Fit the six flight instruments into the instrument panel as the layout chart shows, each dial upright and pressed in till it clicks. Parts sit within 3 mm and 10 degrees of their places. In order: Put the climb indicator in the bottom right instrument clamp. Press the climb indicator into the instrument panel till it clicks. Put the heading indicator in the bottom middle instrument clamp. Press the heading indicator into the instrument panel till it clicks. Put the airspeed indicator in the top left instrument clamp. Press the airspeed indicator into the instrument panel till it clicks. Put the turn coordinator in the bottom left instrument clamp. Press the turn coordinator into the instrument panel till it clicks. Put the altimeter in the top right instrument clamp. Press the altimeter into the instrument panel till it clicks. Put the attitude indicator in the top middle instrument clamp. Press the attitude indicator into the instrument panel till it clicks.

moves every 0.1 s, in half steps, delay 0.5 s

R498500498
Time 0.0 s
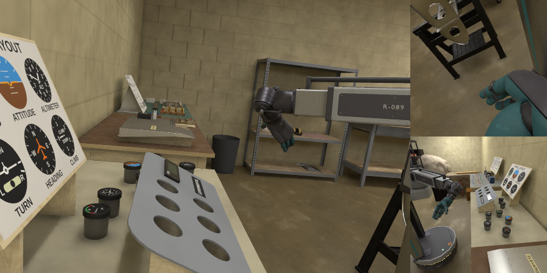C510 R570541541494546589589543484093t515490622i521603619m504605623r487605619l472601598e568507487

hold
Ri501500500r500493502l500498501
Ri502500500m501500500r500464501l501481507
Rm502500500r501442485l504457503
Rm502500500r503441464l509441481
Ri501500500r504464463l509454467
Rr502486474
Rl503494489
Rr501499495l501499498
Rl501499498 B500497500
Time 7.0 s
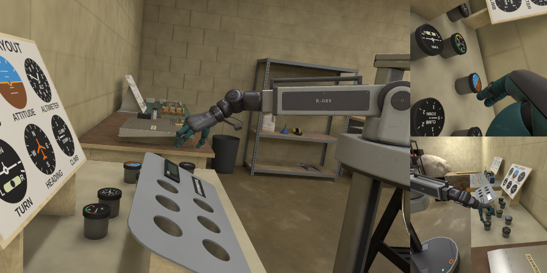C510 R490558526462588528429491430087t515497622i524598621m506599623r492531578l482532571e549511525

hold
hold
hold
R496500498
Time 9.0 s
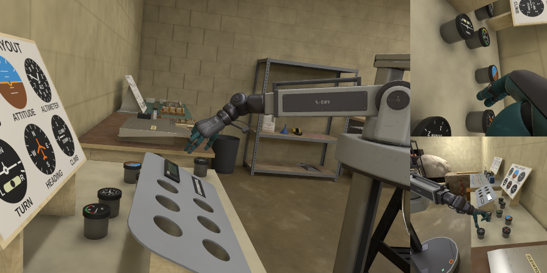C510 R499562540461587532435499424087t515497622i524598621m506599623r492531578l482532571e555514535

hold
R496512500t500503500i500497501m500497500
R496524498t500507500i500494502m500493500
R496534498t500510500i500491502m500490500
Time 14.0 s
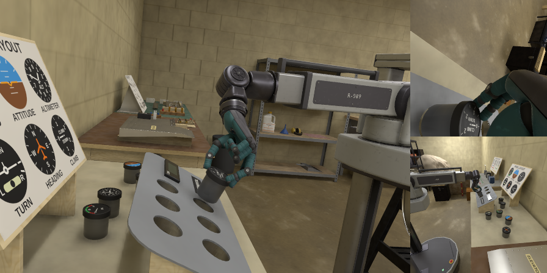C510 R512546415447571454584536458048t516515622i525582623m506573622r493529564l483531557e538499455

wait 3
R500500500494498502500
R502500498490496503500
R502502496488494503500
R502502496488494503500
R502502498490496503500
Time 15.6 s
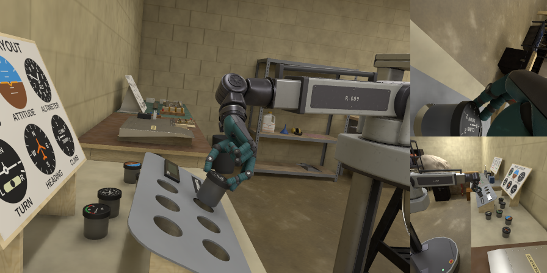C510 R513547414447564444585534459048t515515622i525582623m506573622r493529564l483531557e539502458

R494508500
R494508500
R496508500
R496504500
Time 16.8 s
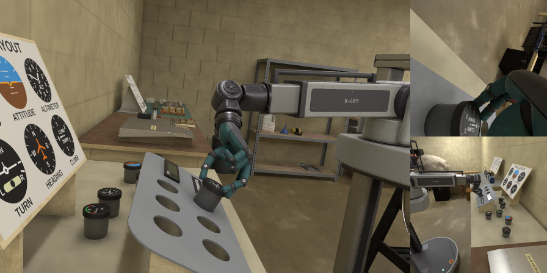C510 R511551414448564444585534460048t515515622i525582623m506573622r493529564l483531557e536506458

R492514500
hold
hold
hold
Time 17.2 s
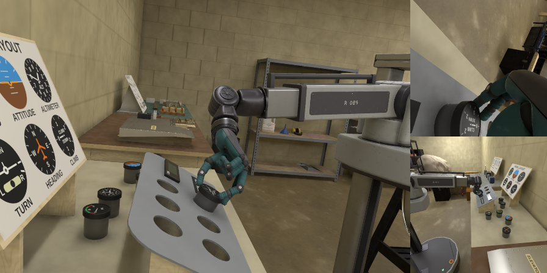C510 R509556413448564444585534460048t515515622i525582623m506573622r493529564l483531557e535509458

R498502502t501514497i498489499m500496499
Rt501500500i500499500m500499500r500500501
R498502500t500499500i500501500m500501500r500500501
R498502500r500500499
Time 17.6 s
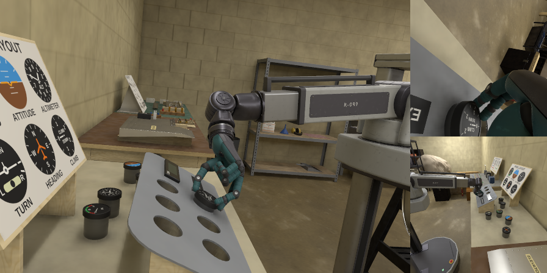C510 R508558413448564444585534460048t515515622i525582623m506573622r493529564l483531557e533512457

Rt499499500m500502500r500500499
R500498500i500501500m500502500
R502494500t500495500i500504500m500505500r500500501l500500501
R504492500502502498500t500493499i499508499m500511500r499501506l500499505
R506486498512506501500m500511500l499500508
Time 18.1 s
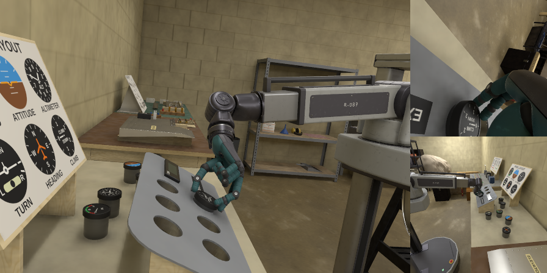C510 R508559413448564444585534460051t516513622i525584623m506574622r493529565l483531557e533512457

R506480496524512503500t500497500i499503500m500508500l499500505
R494474504522510509500r500501503l499502508
R479474513511506513500i500498500r500501503
R469482514505504510500t500501500i500497500r499501503l500502506
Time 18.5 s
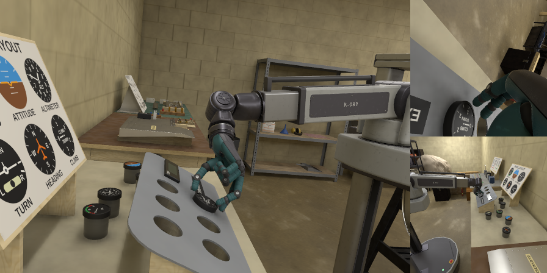C510 R508558413448564444585534460058t515510622i525587623m506578623r493528566l483531557e533512457

R469496512504502506500r499501503l500501502
R476508507r499501503l501501502
R486516501500500502500
R494512500l501500501
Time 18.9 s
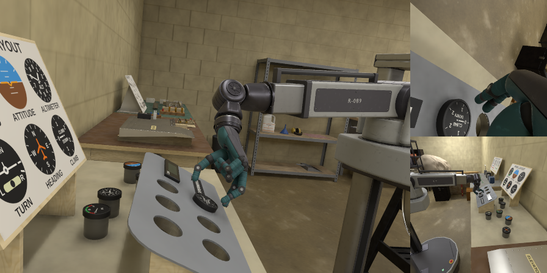C510 R508554414442568456581543460069t515506622i524591622m506588623r492530573l482531566e537506453

hold
hold
hold
R496506500
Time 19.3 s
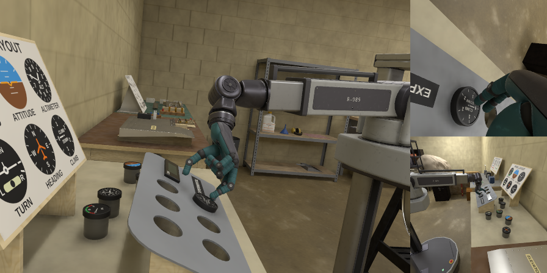C510 R503553416439567458579547460067t515507622i524589622m506588623r491531577l481532569e534504454

R494508500
R494508500
Ri502501500
Ri503502500
Ri503501500
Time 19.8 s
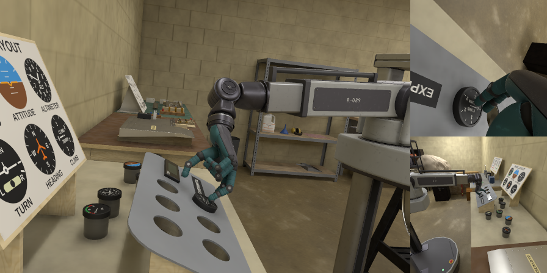C510 R502554416438566458578547460066t515507622i523588622m506588623r491532578l481532570e534505454

R494506498500502502500t500499500i503500500m500501500
R498498502500506500500t500496500i503503499m500504500
R500488508498510498500t500492500i503506499m500508500
R499474528499516490500t500490500i502508499m500509500
R495464552499524482500t500493500i499506499
R482464577499530476500i498505499
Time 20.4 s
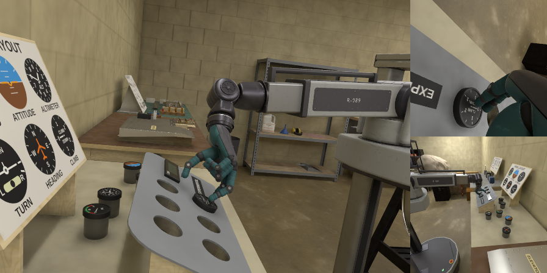C510 R502555416439567458579547460066t515507622i522587623m506588623r491532578l481532570e533505454

R471468595499532472500
R463474606501532472500
R460482610501532474500i500501500
R456488610499530478500
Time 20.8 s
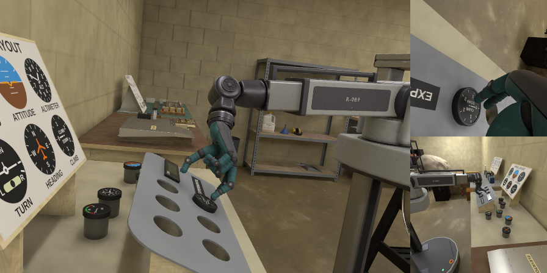C510 R502553418438568460578544455077t515501622i525591622m506594623r491532578l481532570e534503456

R454492612499528480500
R452496616497528480500
R452500618497528482500
R450504620497528486500
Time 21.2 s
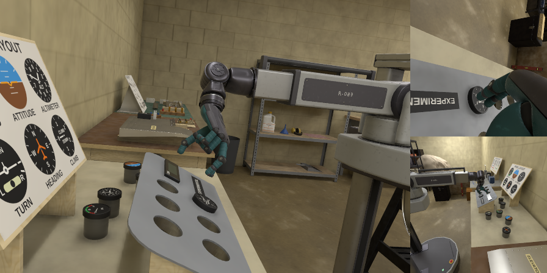C510 R498545438445580474572529437087t515496622i524598621m506599623r491532578l481532570e527497471

R450508618495526490500
R450512620494526492500
R450516620494528494500
R450520620494528496500
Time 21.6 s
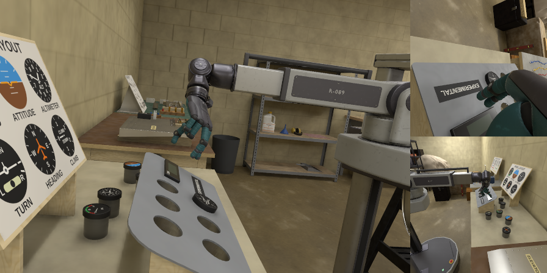C510 R489544462454587483560517422087t515496622i524598621m506599623r491532578l481532570e517495490

R450526620494530500500
R452528616496530504500
R452532614496530506500
R454540608496532508500
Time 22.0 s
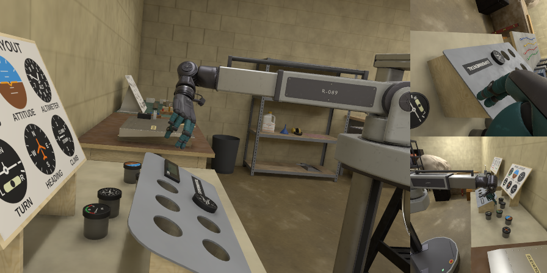C510 R479545488460591488545508411087t515496622i524598621m506599623r491532578l481532570e507497513

R457544598495534510500
R466544580499532510500
R473542559502528508500
R484534531502522504500
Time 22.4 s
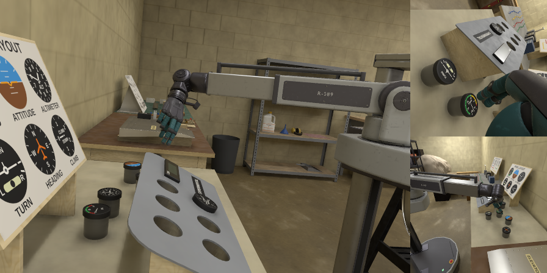C510 R468550513459591491526503403087t515496622i524598621m506599623r491532578l481532570e502502536

R493524510502516500500
R498512500
hold
hold
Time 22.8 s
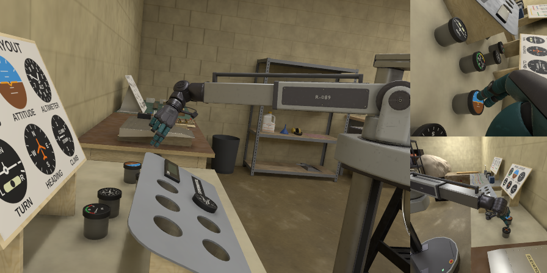C510 R459559535453588498503499400087t515496622i524598621m506599623r491532578l481532570e501512554

hold
hold
hold
R498500496
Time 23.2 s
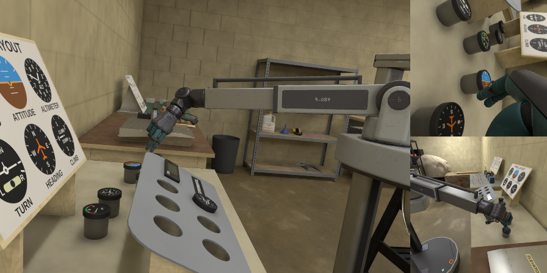C510 R457564540452588504491500400087t515496622i524598621m506599623r491532578l481532570e503516555

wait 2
R500500498
hold
R500502498t500501500i500501500m500497500
R502512494t500505500i500498501m500494501
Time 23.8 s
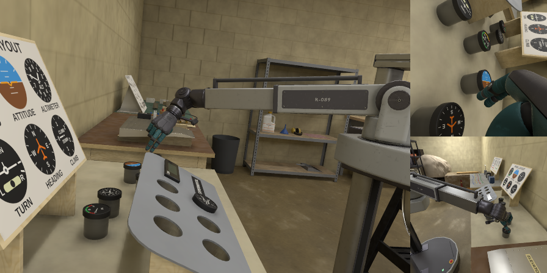C510 R457564539452588505491500400087t515496622i524598621m506599623r491532578l481532570e503516555

R504524492t500508500i500494501m500491500
R502534492t500510500i500491502m500490500
R500540494t500511500i500491502m500489500
R500534498t500509500i500491501m500489500
R500524498t500507500i500491500m500489500
R500510498t500494500i500490500m500495500
Rt500496500i500502500m500499500
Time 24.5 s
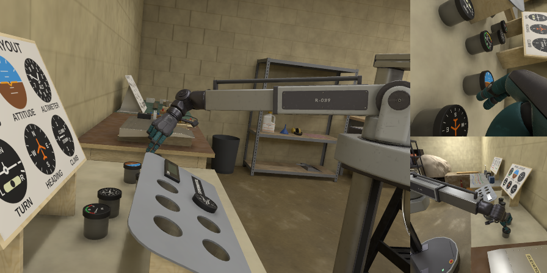C510 R458567539452588505491500400079t515501622i524596621m506593623r491532578l481532570e503519554

Rt501510499i500499500m500495498r500499498l501500499
Rt502524497i499493500m500489497r501499496l502499496
Rt502529495i499487500m500485496
Rm499483496r500499496l502500496
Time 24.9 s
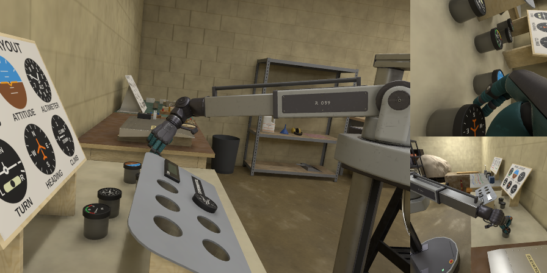C510 R458573538452587505491500400056t515511622i524584623m506580623r491532578l481532570e504524554

Rt502529493i499484498m499479494r500499496l502500496
Rr500499496l501499496
Rt502530492r500499496l501499496
Ri499486498r500499496l501499496
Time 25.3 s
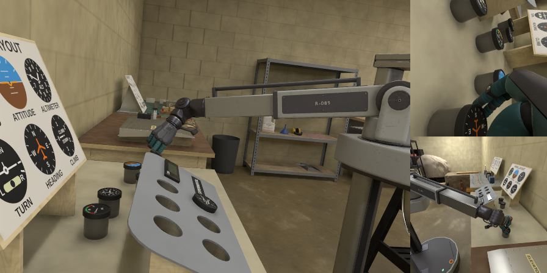C510 R458574538452588505491500400053t515512622i524581623m506579623r491531576l482532569e504525554

Rr500499496
R498490498t501530492r500499496l500500498
R500476496m500481495r500500496
R505454482500500498500
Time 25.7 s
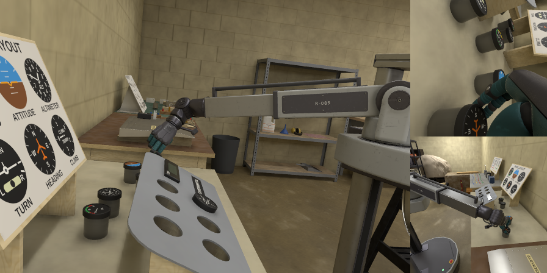C510 R458574538452588505491500400051t515512623i524579623m506577623r492529571l483530562e504525554

R510436464500500496500r500500497l500501499
R519426437500500494500
R526420415500500494500
R533420398500500494500
R538426392500500492500
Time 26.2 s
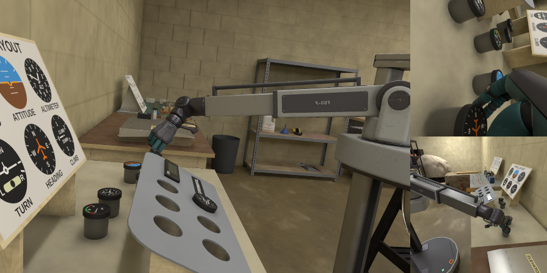C510 R458572538452588505491500400051t516512623i524579623m506577623r492528566l483530558e504523554

R540432386500500492500
R540438384500498494500
R542444378500498496500
R544450376500500496500
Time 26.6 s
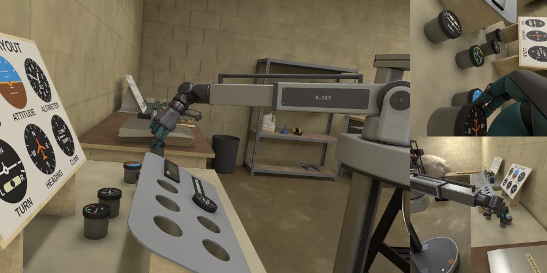C510 R462557526455589505491501400051t516512623i524579623m506578623r492528564l483531557e507509543

R546458378498498496500
R548462376498494498500
R550470374498490502500
R550474374498484506500
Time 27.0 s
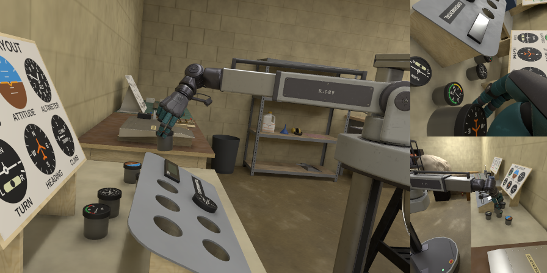C510 R471542503459591506491503400051t516512623i524579623m506578623r492528564l483531557e514496522

R550482376495478510500
R552488375495474512500
R552496377495470514500
R554502375497466516500
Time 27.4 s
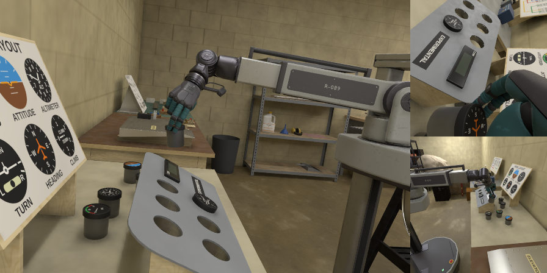C510 R480534480461592506492503400051t516512623i524579623m506578623r492528564l483531557e524488500

R552510379497462520500t499529492m500480494r499501498l501500500
R554516379499458522500
R552524383501456524500
R550534384503454526500
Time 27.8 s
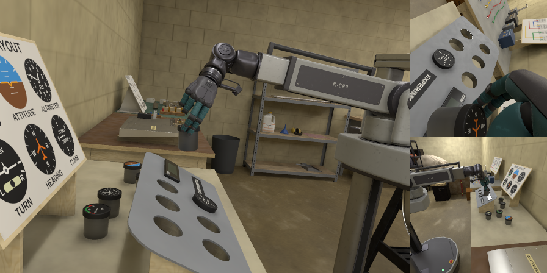C510 R492529450455589499506502400051t516512623i524579623m506578623r492528564l483531557e534485481

R544544390505452528500
R539552398508450530500
R530556415511454529500
R517554437509462524500
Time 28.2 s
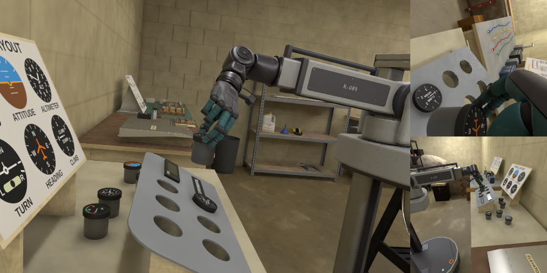C510 R504530424445582485532504405051t515512623i524579623m507578623r492529564l483531556e543489463

R504544464507474516500
R497530486504486508500
R494514498502494502500t502529492i498485499r500500499
hold
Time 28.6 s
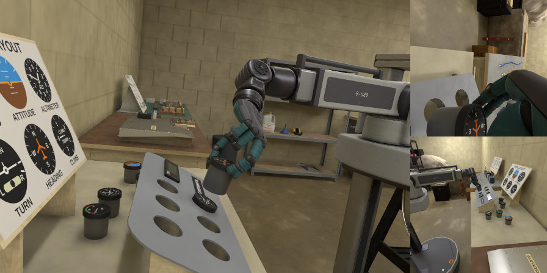C510 R514538399437571468560518422051t514512623i524579623m507578623r492529564l483531556e549496446

hold
hold
hold
hold
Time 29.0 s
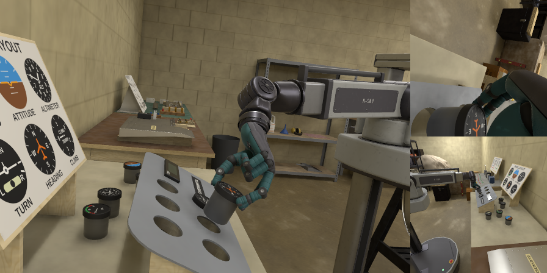C510 R516547390435565459571530436051t514512623i524579623m507578623r492529564l483531556e549503438

R498500504
hold
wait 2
R498504508498500504500
R495508512496500504500
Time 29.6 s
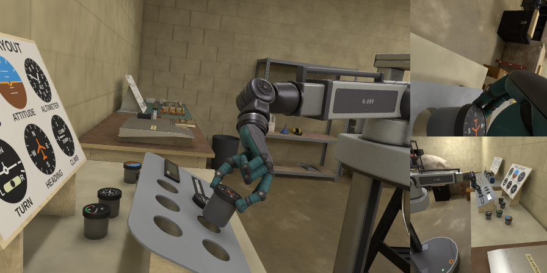C510 R516548390436565459571531437051t516512623i524579623m507578623r492529564l483531556e548504438

R495510510
R494510504
R494508500500498502500
R494508500
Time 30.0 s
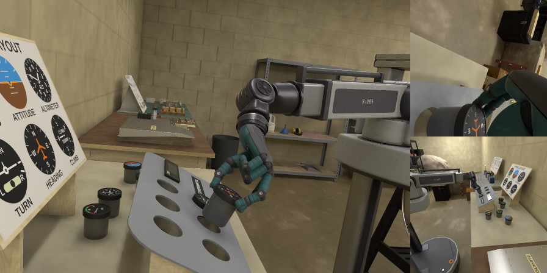C510 R516548390436565459571531437051t516512623i524579623m507578623r492529564l483531556e548504438

R494508500500500500500
R494510500
R496508500
R496508502
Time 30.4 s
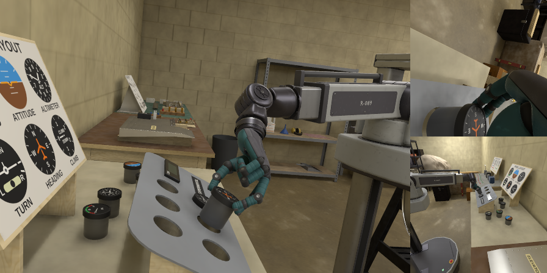C510 R515550392435563458571531436051t516512623i524579623m507578623r492529564l483531556e548506440

hold
hold
hold
R494510500
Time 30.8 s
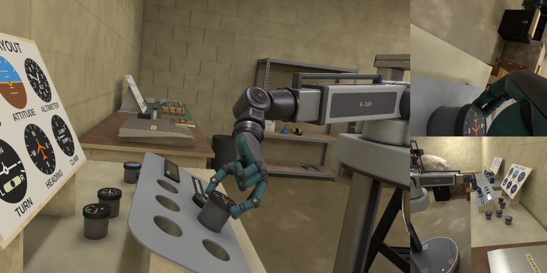C510 R514552391435563457571531437051t516512623i524579623m507578623r492529564l483531556e547508440

R488520499
R486526499
R486524499
R490520499
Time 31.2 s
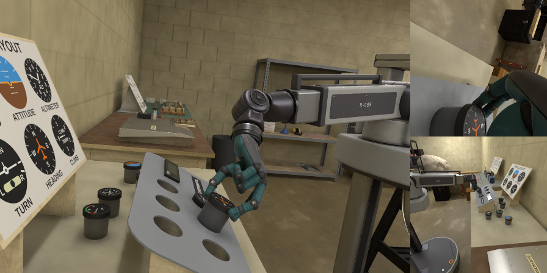C510 R514553392435563457571531437051t516512623i524579623m507578623r492529564l483531556e547509440

R492512500
R496506502
hold
hold
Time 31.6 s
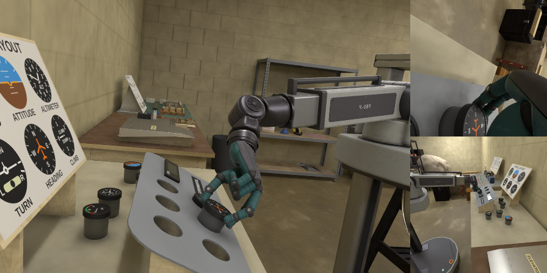C510 R512557391435563457571531437051t516512623i524579623m507578623r492529564l483531556e545512440

hold
R498500500t500515498i499492500m500490498
R498502500t501500500i500501500m500501500r500500499l501500500
R498502500t500499500r500501500l501500500
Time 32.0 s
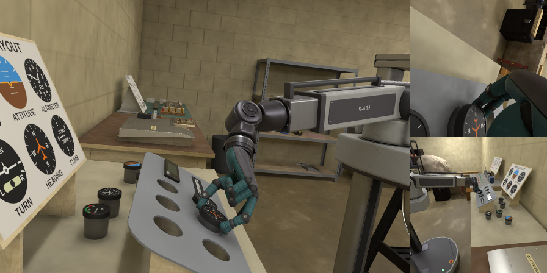C510 R511560391435563457571531437051t516512623i524579623m507578623r492529564l483531556e544514439

R498502502r499500500l500500501
R498500502t499500500i499500500m500500499r499500500l500500501
Rt499499500i500501500m500501500r500500499l500500501
R502494500t499496499i500505500m500505500r501500500
R504490500t499495499i500509499m500509500r500501505l500501504
R506486502502502500500t499497499i500507499r499501506l500501506
